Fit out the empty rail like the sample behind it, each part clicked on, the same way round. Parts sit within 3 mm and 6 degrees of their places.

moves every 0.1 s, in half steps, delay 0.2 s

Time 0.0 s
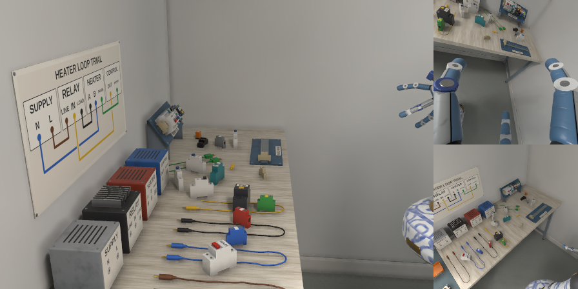C519 R656592600427551546553500585142t500418647i571541647m429541647e671520508

hold
R496498505
R487498513
R472496526498502499500
R454492538497504497500
R432486550498506496500
R407484559497506495500
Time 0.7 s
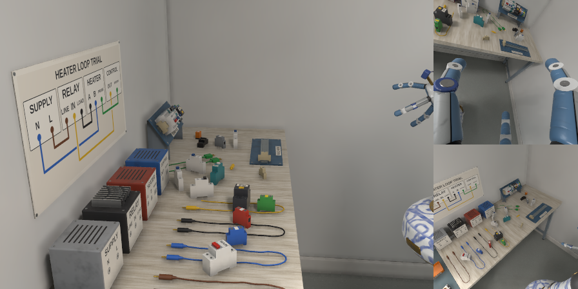C519 R651591605428552546554500584142t500418647i571541647m429541647e671520509

R388482556497508495500
R377480545497508495500
R373478527497508495500
R370478511498508496500
R370478493498508496500
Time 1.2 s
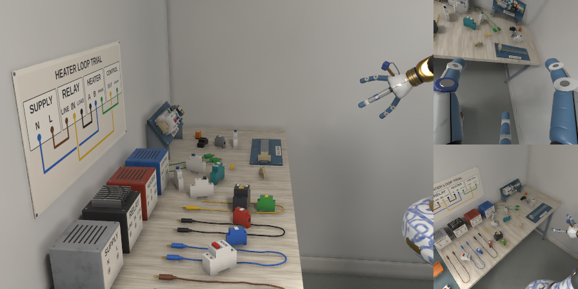C519 R622587617434558548559501581142t500418647i571541647m429541647e670519512

R372476477498508496500
R375474461498508496500e483500486
R380474448498508496500e478502482
R398478441497506497500e479502478
R421482445498504499500
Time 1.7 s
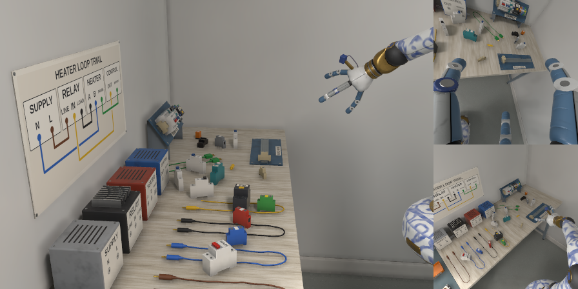C519 R587581608441563551565500576142t500418647i571541647m429541647e666519511

R447486457498504499500
R465490470
R483496483
hold
hold
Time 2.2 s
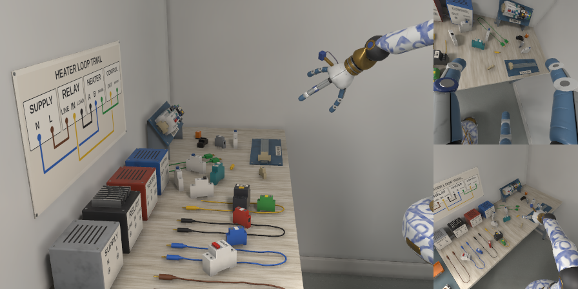C519 R577579600443564552567500574142t500418647i571541647m429541647e663520506

hold
B502497498
B507490492
B515480484
R496502505498500499500 B522470475
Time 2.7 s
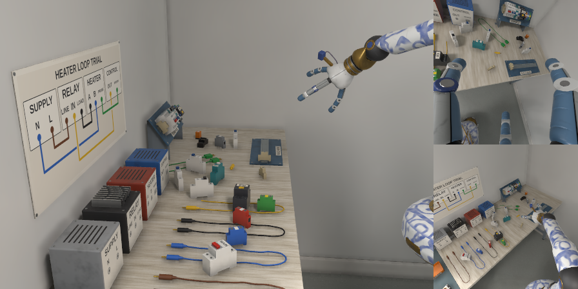C519 R577579602443564552567500574142t500418647i571541647m429541647e661520508

B528461468
B533454463
R499500502 B537449459
B538446456
B538445455
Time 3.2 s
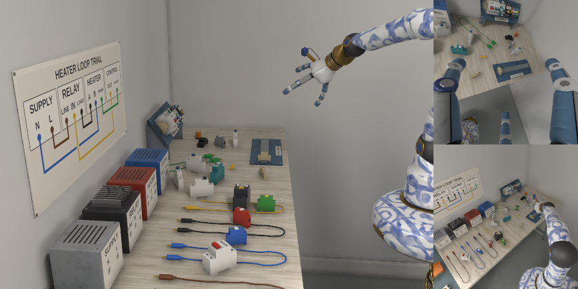C519 R568579631450564558576500566142t500418647i571541647m429541647e641520528

B538447457
B536450460
B532456464
B527463470
B521472477
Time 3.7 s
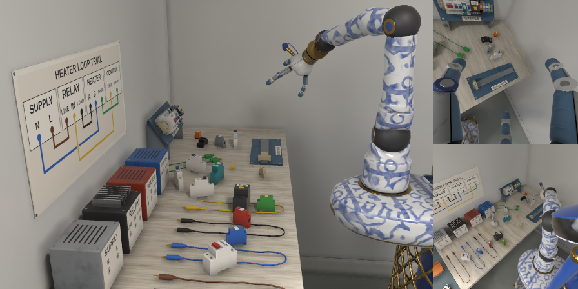C519 R562579671459565565585500553142t500418647i571541647m429541647e619520557

B513481485
B506491493
B507494498
B516489500
B526481500
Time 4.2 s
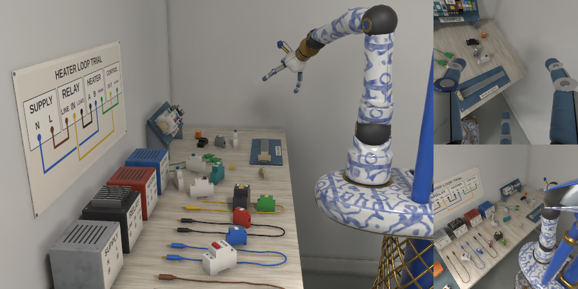C519 R562579684462564567587500549142t500418647i571541647m429541647e612520568

B528478500
B521483500
hold
hold
hold
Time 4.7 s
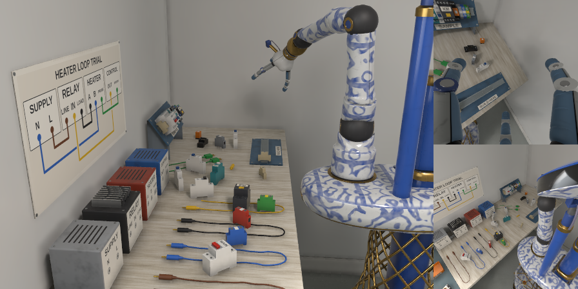C519 R551579694463565567587500549142t500418647i571541647m429541647e603520577

hold
hold
hold
Rt500501500i499499500m501499500
Rt500505500i493496501m507496501
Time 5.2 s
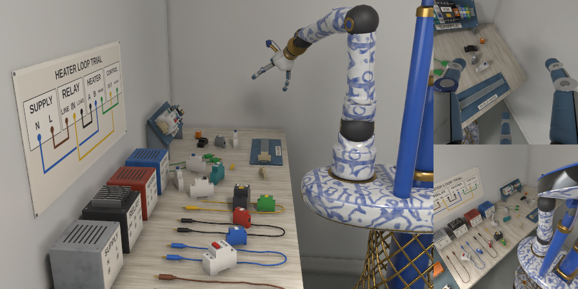C519 R552579693462564567587500549142t500418647i571541647m429541647e603520577

Rt500513503i477487506m523487506
Rt500514503i474485505m526485505
Rt500514502i474485503m526485503
Rt500510501i475485500m525485500
Rt500510499i478487498m522487498
Rt500510499i480488498m520488498
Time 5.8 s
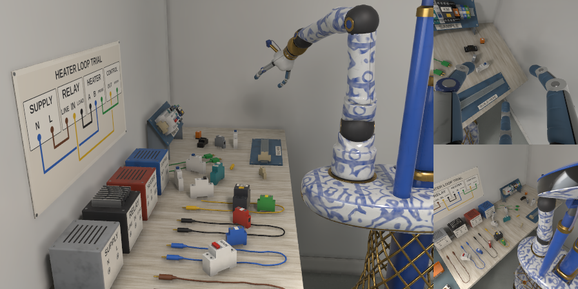C519 R552579693462564567587500549090t500436650i541524652m459524652e603520577

Rt500512497i481489496m519489496
Rt500509498i482490496m518490496
hold
Rt500502499
hold
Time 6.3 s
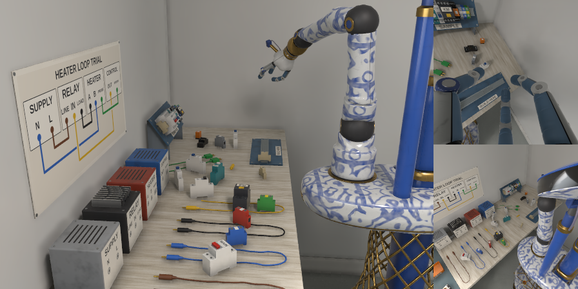C519 R552579693462564567587500549030t500452647i510505648m490505648e603520577

R500498500
R499492494498496499500
R497486485495490496500
R491498460486476492500
R485516439478460485500
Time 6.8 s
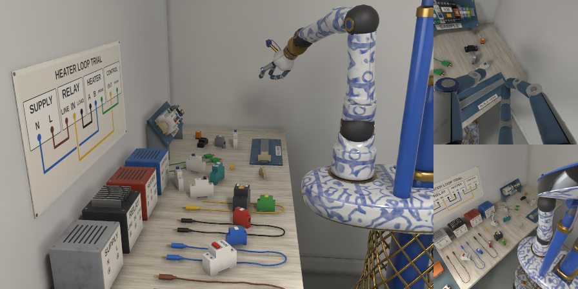C519 R552578692462565565586500551026t500453646i507504647m493504647e603520576

R481530428475454480500
R482538427478452477500
R480546425479452475500
R479550427479454475500
R481552428481454472500
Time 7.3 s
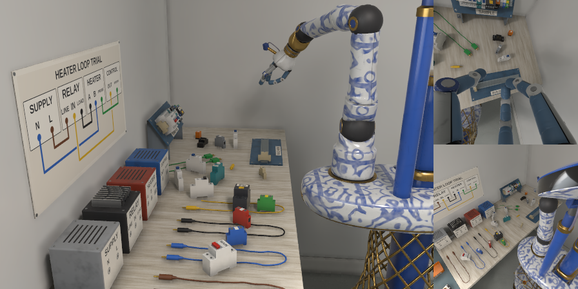C519 R548584675455581538563499578026t500453646i507504647m493504647e606520577

R481556428484454472500
R479558430488456473500
R478562431491456473500
R480566433491458473500
R481570434494458472500
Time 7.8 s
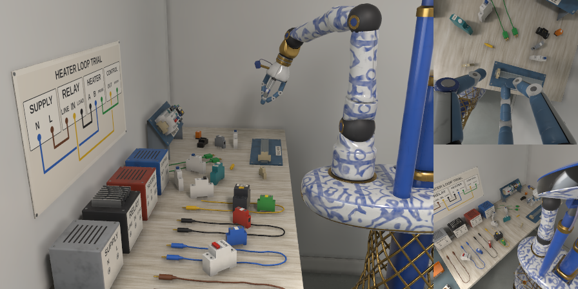C519 R543599655467594510527499596026t500453646i507504647m493504647e606519583

R482576437497460475500
R480582438499462476500
R482590442500466477500
R483596451502470478500e475514582
R486604460503476484500e467520592
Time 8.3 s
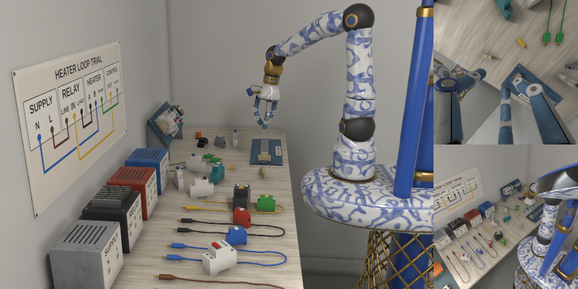C519 R539619638489599499491500600026t500453646i507504647m493504647e603520597

R490604471500482490500e460526588
R495582483501490496500e463524562
R501552493
R501522498
R500506500500500500500
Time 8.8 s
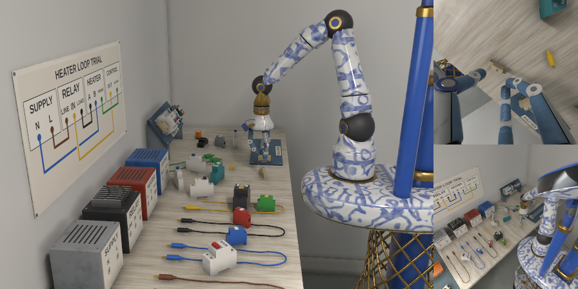C519 R537644630500600500474500597026t500453646i507504647m493504647e594525615

R500500500
hold
R500500500
R501508498
R504518498
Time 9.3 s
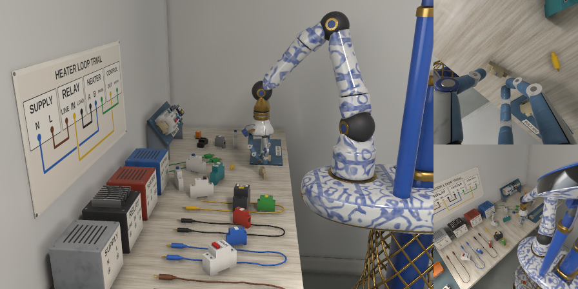C519 R537645630500600500474500597026t500453646i507504647m493504647e594526616

R506530499
R504538498500502500500
R504534498
R501526498
R500514500
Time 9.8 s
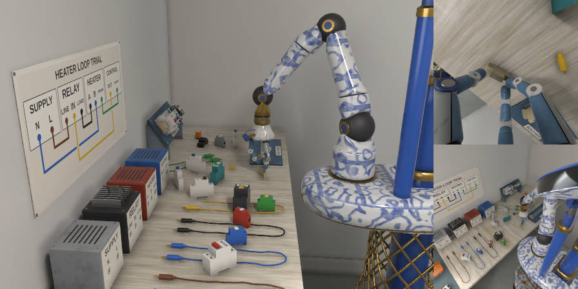C519 R538652629500600500475500597026t500453646i507504647m493504647e590528620

hold
hold
Rt500511500i492496493m508496493
Rt500520500i488494490m512494490
Rt500518500
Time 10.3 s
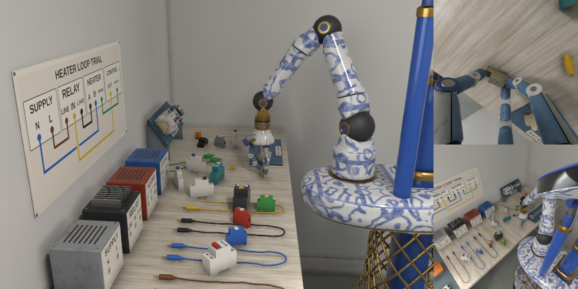C519 R538654629500600500475500597023t500456647i506503646m494503646e589529621

Rt500525497
Rt500529495
hold
hold
Ri490490493
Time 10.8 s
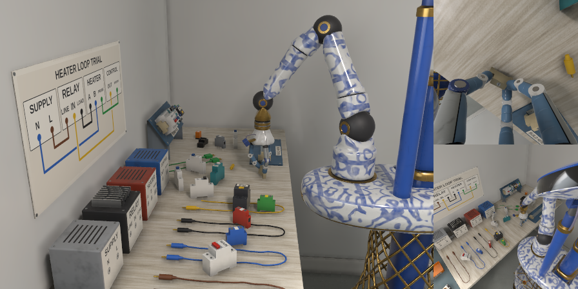C519 R538654629500600499475501597019t500466650i506507644m494507644e589529621

hold
hold
R502486501
R502466507502498501500
R504448537502486501500
R508440570500474500500
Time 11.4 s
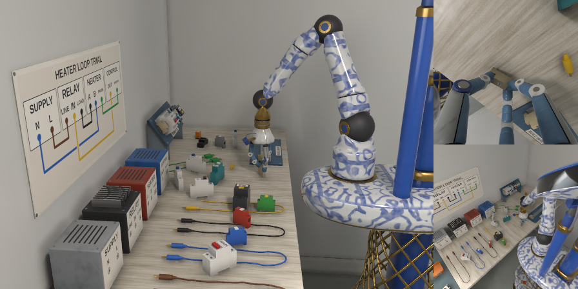C519 R538650630500600500474500596017t500470650i506508645m494508645e591528619

R511450598501466498500e537502524
R512464610501462498500
R514478614500458497500
R514486614498458499500
R514490617500458500500
